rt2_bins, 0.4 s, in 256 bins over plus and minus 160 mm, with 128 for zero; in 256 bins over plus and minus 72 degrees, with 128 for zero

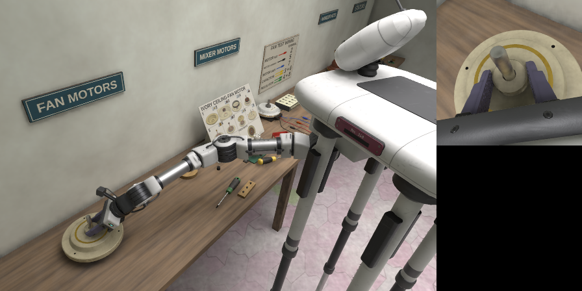R 408 821 86, 24 74 -63, 95 -31 0, 46. Base. Camera -371 747 919, 73 -38 -57, -43 -90 5

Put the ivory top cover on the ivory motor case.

0 128 128 115 126 129 128 172 128 128 128
